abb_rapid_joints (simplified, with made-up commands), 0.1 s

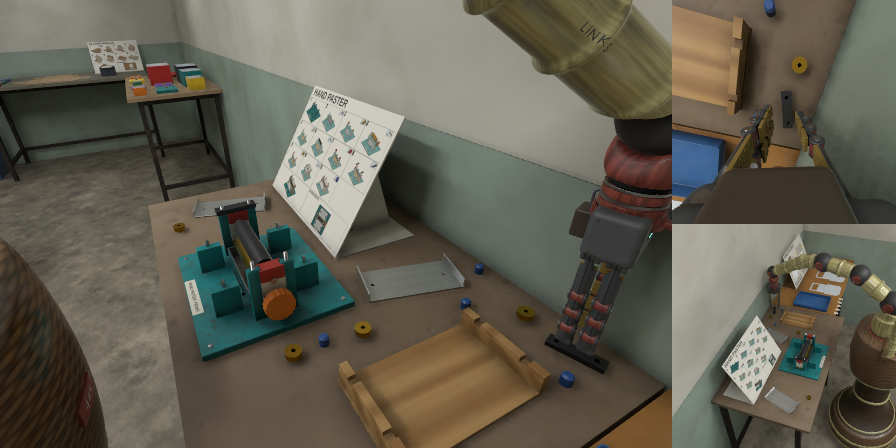R joints 11 62 15 44 0 57 -123, 821 -150 61, 0 0 -100, 93 37 0, 36. Torso joints 268. Base. Camera 388 -384 433, 30 82 -49, 93 -36 -3
MoveAbsJ [10.8,62.4,15.3,44.5,0.0,57.4,-122.8], v10, fine, tool0;
g_MoveTo 36.2;
Set_torso [268.5];
Set_base [0.0,0.0,0.0];

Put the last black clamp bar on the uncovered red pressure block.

MoveAbsJ [10.8,63.3,15.1,43.7,-0.1,57.2,-123.5], v50, fine, tool0;
